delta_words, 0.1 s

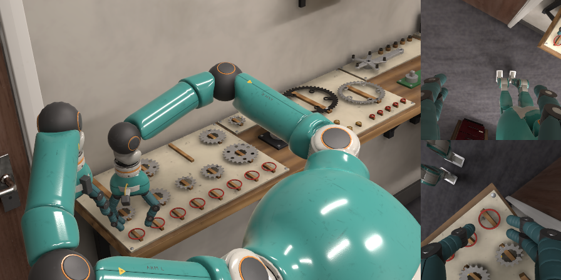R -230 1021 1266, -1 100 -1, -100 -1 -3, 46, tips 0 -33 146, 12 31 146, -12 31 147. L -280 808 980, 0 100 0, 50 0 87, 126, tips 0 75 145, 12 -74 147, -12 -74 147. Base. Camera 1913, -3 53 85, 100 5 0

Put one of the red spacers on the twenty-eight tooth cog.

R right 1 down 18 near 2 tipaway 0 open 1t500500500i500500500m500500500 L right 0 B500500500
